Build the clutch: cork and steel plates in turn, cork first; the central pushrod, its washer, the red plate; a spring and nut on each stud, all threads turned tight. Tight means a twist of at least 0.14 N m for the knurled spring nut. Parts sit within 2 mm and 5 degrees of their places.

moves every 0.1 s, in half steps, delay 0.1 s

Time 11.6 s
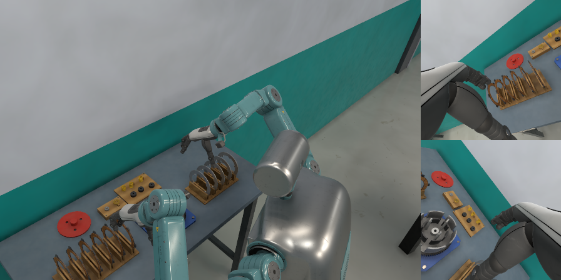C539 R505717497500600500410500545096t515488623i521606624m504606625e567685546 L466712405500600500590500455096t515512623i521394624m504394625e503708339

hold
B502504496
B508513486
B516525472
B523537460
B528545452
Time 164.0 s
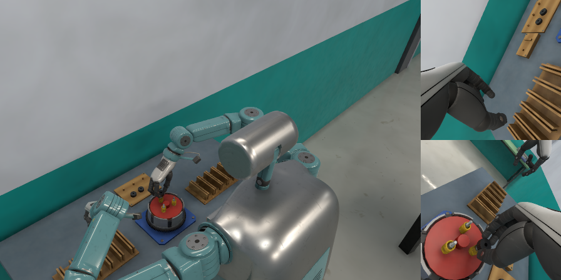C539 R474757487499600500432499427018t515530625i524563625m506562626e554704536 L428740427478597486553500415021t515478625i515428626m506457574e445702341

R500508500e500502500
R500508500
hold
R500500500
hold
Rt501505499i499498500m500498499
Rt500502500i500499500m500499500
Rt500499500i500501500m500501500
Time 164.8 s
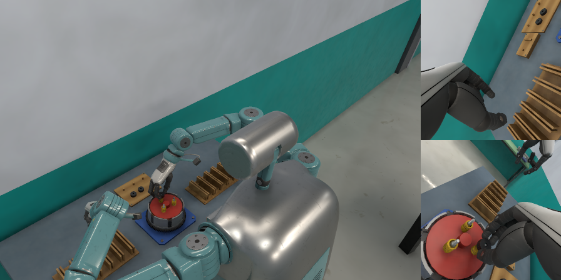C539 R474758487499600500432499427018t515529625i524563625m506562626e554704536 L428740427478597486553500415021t515478625i515428626m506457574e445702341

Rt500499500m500501500
Rt500498500i500502500m500502500
Rt500497500i500503500m500503500
Rt500495500i500505500m500507500
Rt500497500m500506500
Rm500504500
hold
R500502500
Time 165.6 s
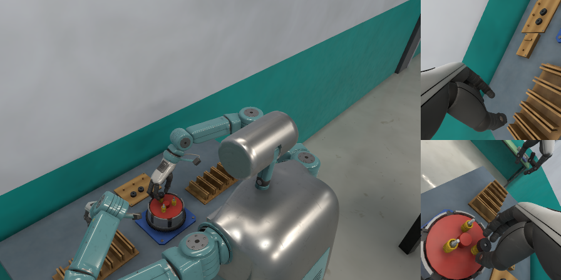C539 R474758487499600500432499427030t515524625i524569626m506570626e554704536 L428740427478597486553500415021t515478625i515428626m506457574e445702341

R497506501501502498500
R500510500
R508506492499500497500
R519502486
R530500491500500500500
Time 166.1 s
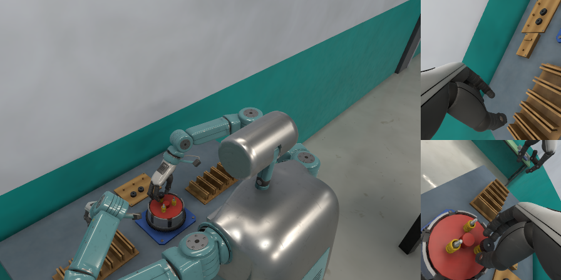C539 R474760487500600500431500427031t515524625i524569626m506570626e554704536 L428740427478597486553500415021t515478625i515428626m506457574e445702341

R533500504
R519500521
R498500534m500497499
R483500538m500492498
R474502539m499487497
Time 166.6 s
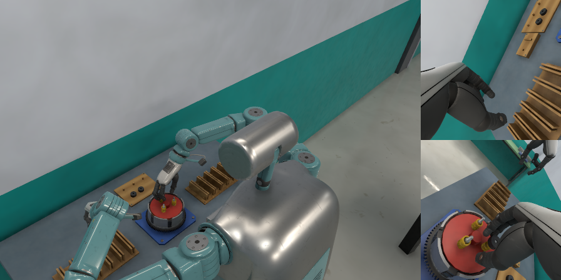C539 R479759489500600500432500427036t515524625i524569626m508581628e558705538 L428740427478597486553500415021t515478625i515428626m506457574e446702341

R471504537m499483496
R470504533i497493499m499483495
R477504503i496486498e479494489
R489502471i497485498m500501501
R511500455i498489498m500505502
